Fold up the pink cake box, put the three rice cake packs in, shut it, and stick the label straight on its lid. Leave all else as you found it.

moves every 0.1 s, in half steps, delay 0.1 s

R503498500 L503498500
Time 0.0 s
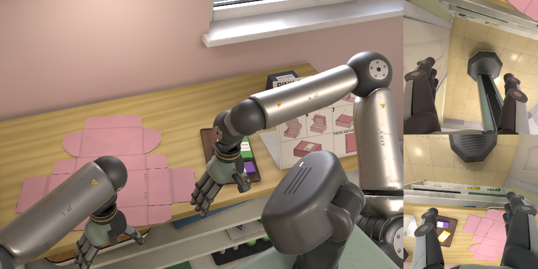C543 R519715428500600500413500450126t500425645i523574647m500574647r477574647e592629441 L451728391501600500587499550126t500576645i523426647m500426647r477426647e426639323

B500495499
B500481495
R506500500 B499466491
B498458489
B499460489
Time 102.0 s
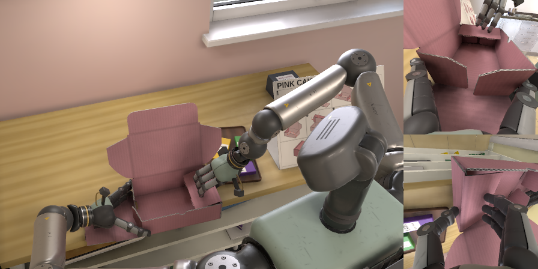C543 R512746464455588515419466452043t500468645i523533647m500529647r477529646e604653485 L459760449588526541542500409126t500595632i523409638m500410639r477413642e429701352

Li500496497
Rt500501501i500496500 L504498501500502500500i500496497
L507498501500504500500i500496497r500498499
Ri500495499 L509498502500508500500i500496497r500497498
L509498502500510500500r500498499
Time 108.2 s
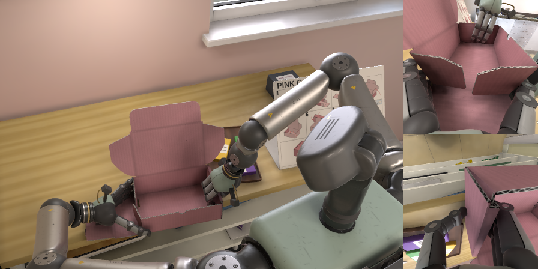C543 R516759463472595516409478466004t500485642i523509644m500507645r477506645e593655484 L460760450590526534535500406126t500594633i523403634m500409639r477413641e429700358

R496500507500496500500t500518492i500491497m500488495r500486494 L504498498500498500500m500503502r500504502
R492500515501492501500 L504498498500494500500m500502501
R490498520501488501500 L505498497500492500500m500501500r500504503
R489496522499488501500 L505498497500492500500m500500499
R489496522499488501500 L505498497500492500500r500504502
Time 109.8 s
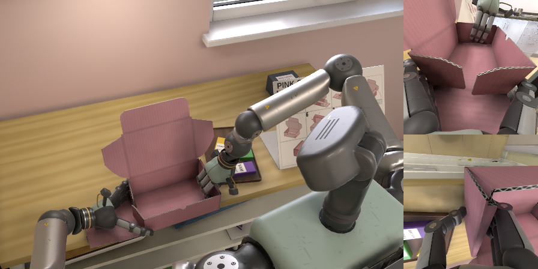C543 R512759471470595512415479451004t500485642i523508645m500506645r477505646e596657485 L459760450585526545547500412126t500594633i523403634m500408638r477412641e429702348

R503498497514504496500t500508498i500498499m500495498r500494497 L503498503500510500500t500501499
R504498498517504496500t500506498m500496498r500495497 L503498503500510500500t500502499m500499499r500498499
R504498498517504496500t500506499i500499500r500496498 L500498500500510500500t500502498
R504498498513504498500t500505499m500497499 L496496496t500502498i500496496m500493494r500501500
R504498498508502499500i500500499 L484494491499504501500i500497497m500492493
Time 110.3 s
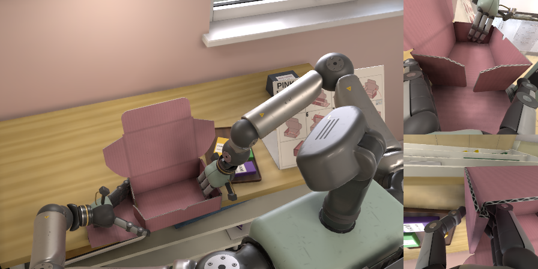C543 R513759471474593525413489452005t500483643i523508645m500506645r477505646e589654482 L458760450588526540541500409126t500596632i523403634m500409638r477410640e429701353

Ri500498500m500495499r500494498 L468494482m500493494
L456492474497500503500m500495496r500495497
L451492470499500504500i500496496m500497497r500492495
Rr500493497 L460494476499500504500
Rt500506498 L472494483r500498499
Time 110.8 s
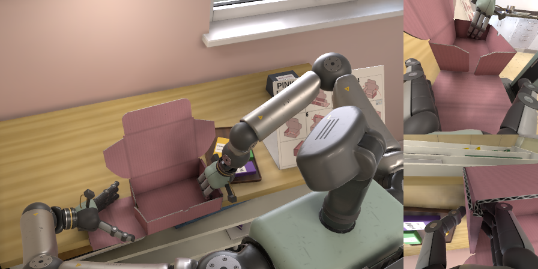C543 R513759471475593527413490452005t500483644i523508645m500506646r477505647e587654481 L448759444588528539540500408126t500597630i523404635m500407637r477411640e429697354

L488496492r500501501
Li500498498m500493495r500503501
L504498498i500496496m500496496r500500499
Lm500495496r500498498
Li500499498m500501499r500496497
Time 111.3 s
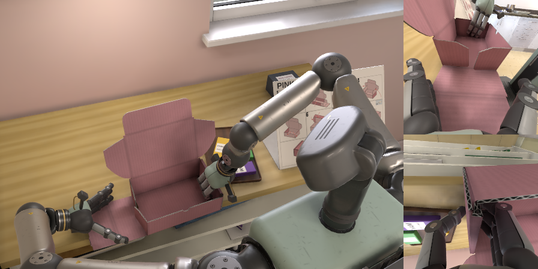C543 R513759471475593527413490452005t500483644i523508645m500506646r477505647e587654481 L445758443588529539540500408126t500597630i523405636m500406636r477414642e428695355

Li500498497m500501499r500496497
Li500498497m500499498r500495496
L506496500i500497496m500497496
Li500497496m500496496
Li500497496m500496496
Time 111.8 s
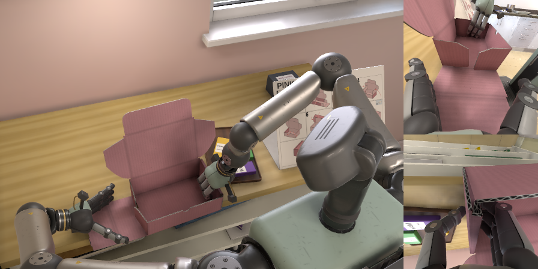C543 R513759471475593527413490452005t500483644i523508645m500506646r477505647e587654481 L445758443588529538540500408126t500597630i523408638m500410639r477414642e428695355

Li500497496m500496496
Li500497496m500496496
Li500497496m500496496
Li500497496m500496496
Lm500496496
L493490493499500504500t500496503i500520508m500519507r500516505
L476476484496500510500t500492506i500523508m500522507r500519505
L463460478494500516500t500489508i500524506m500524505r500521504
L460448476490500520500t500488509i500514501m500513501r500512500
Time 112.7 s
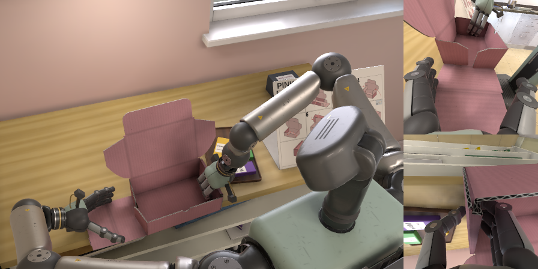C543 R513759471475593527413490452005t500483644i523508645m500506646r477505647e587654481 L441755440586534538540500408126t500593633i523429647m500429647r477430647e428692354

R503498500 L476440479496504526500t500489508i500509500m500509500r500509500
L499436486506510532500t500489507i500509500m500509500r500509500
L516436490518518540500t500488506i500510500m500511500r500510500
L528434493531528546500t500488504i500511500m500511500r500511500e505460470
Re496496496 L535436494540536551500t500487502i500511500m500511500r500511500e505476470
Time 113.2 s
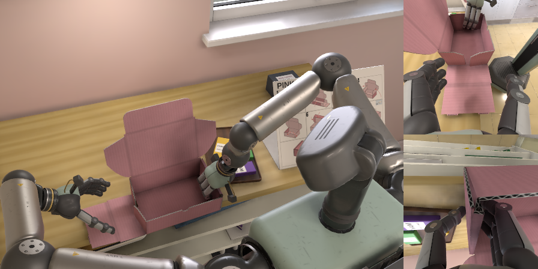C543 R513759471475593527413490452005t500483644i523508645m500506646r477505647e587654481 L438740436575556534529518406114t500578644i523445647m500446647r477445647e429674348

L537444495541542553500t500488501i500511500m500511500r500511500
L541456502537544552500t500488500i500511500m500511500r500511500
L548476513527542545500t500488500i500511500m500511500r500511500
L560490532520544541500t500488500i500511500m500512500r500512500
L581496553520548541500t500487500i500512500m500512500r500512500
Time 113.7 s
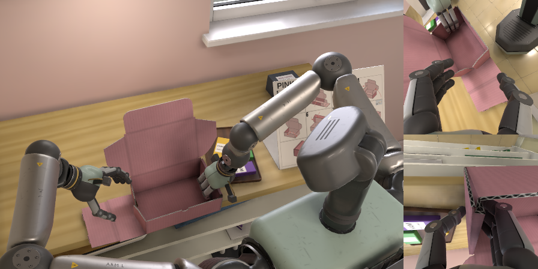C543 R513759471475593527413490452005t500483644i523508645m500506646r477505646e587653480 L449729438557576530476550417081t500560645i523461647m500462647r477462647e431667341

L601500570522550538500t500487500i500512500m500512500r500512500e515456577
L614504579522552535500t500487500i500512500m500512500r500512500e523452595
L614504582519550533500t500487499i500512499m500512499r500512499e529456606
L608504580517542526500t500488499i500506499m500506499r500506499e536464607
L586506568512530516500t500489500i500505500m500505500r500505500
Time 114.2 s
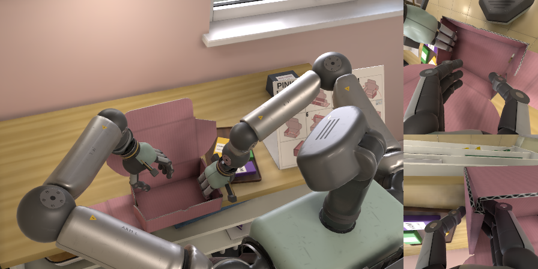C543 R513759472475593527413490452005t500483644i523508645m500506646r477505646e587653480 L476730458541589522427546450046t500543645i523478647m500479647r477479647e436655363

L561508552508516509500t500489500i500503500
L541510539504506504500t500488500r500502500
L526514531t500488500
L519520527t500488500
L516522525t500498499i500502499m500501499r500501499
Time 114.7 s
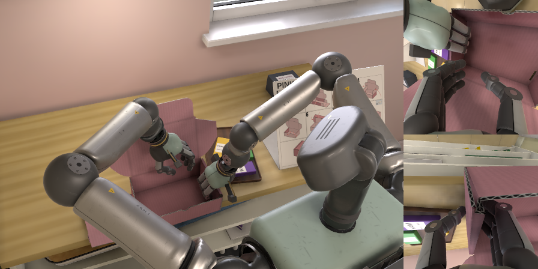C543 R513759471475593527413490452005t500483644i523508645m500506646r477505646e587653480 L489734471538590522419543461028t500527645i523482647m500482647r477482647e443652381

L517522520t500496498i500503499m500503499r500503499
L518520516t500498500i500500501m500499500r500499500
L523518513t500499500i500499500m500499500r500499500
L531516514t500496500i500501500m500501500r500501500
L535514515t500493498i500504498m500504499r500504499e515504529
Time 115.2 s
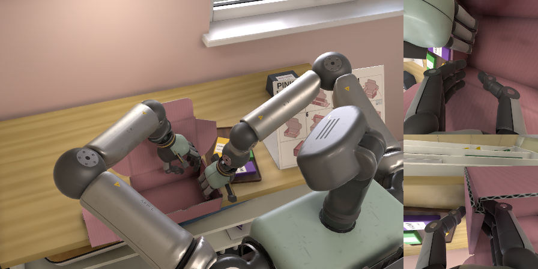C543 R513759471475593527413490452005t500483644i523508645m500506646r477505646e587653480 L494740476538590522419544461023t500523644i523483647m500483646r477483646e445656388

L536514513t500491498e516502527
L533510511t500501501i500498501m500498501r500498501
L525508508t500503501i500497501m500497501r500497501
L514504505t500503502
hold
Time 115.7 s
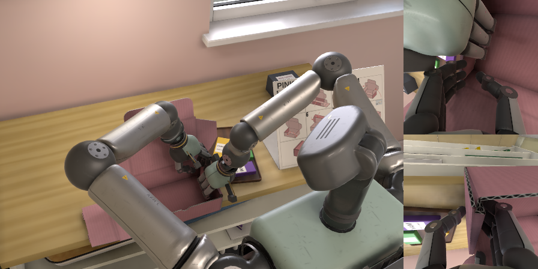C543 R513759472475593527413490452005t500483644i523508645m500506646r477505646e587653480 L501743479537590522419544461019t500519644i523483646m500483647r477483646e448656394

L503498497m500499500
hold
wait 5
L500498500
hold
hold
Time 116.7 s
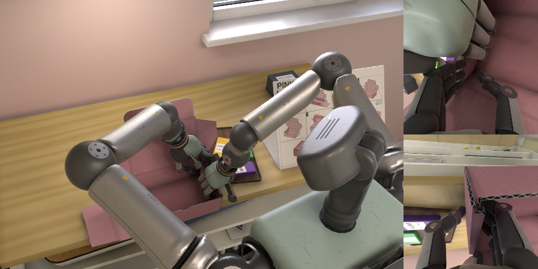C543 R513759472475593527413490452005t500483644i523508645m500506646r477505646e587653480 L501743480538590523419544461020t500520645i523483646m500482647r477483646e448657395

L503500497
hold
L508502499
L513506501500502500500
Rt500505499i500498499m500494498 L511510502
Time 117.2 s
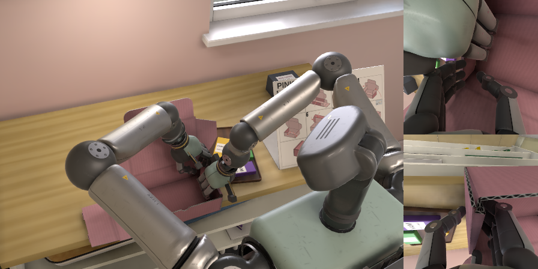C543 R513759471475593527413490452005t500483644i523508645m500506646r477504646e587653480 L502744480538590522419544461020t500520645i523483646m500482647r477483646e449657395

L507514501i500499501
Rt500506498i500497498r500496498 L503516497i500498501
Rt500507498i500497499m500496498r500498499 L498520493i500497502
L494528492i500497502
L492536491
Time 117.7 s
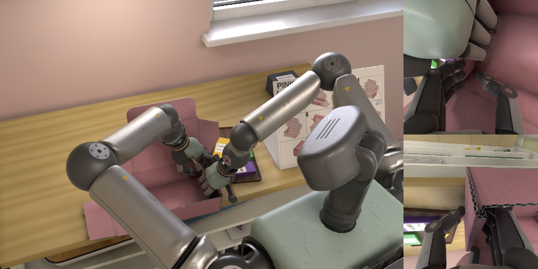C543 R513759471475593527413490452006t500482645i523508645m500505646r477503646e587653480 L502746480539589523419545462020t500520645i523481646m500482646r477483646e448659396

Rt500509497m500495497 L492542491
Ri500497499 L494542492i500505502
Rm500496498 L497538495i500507502
Rt500509497r500497499
L501532496i500518499
